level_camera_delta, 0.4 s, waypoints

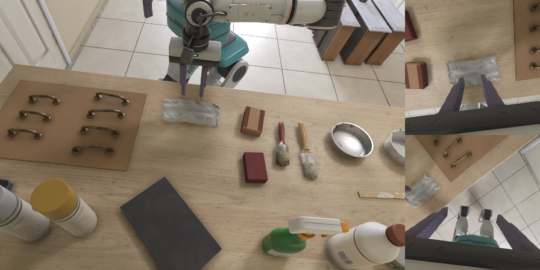R -169 416 750, 0 100 0, -65 0 76, 128. L 16 554 529, 0 100 -1, -100 0 7, 42. Camera 666, 7 83 55, 100 -8 0

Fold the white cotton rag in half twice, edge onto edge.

R500500500 L522522505501465500485
